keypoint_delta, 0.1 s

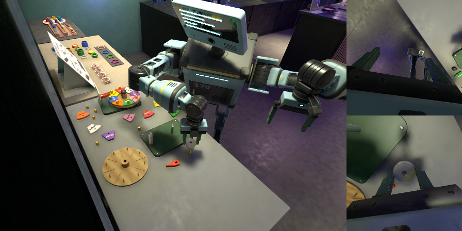R 113 669 595, 0 100 0, 100 0 4, 50. L 446 475 524, 0 100 0, -95 0 32, 110. Base. Camera 740, 3 65 76, 100 -5 0

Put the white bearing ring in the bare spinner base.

R467482539513500503489500502 L500500500 B500500500
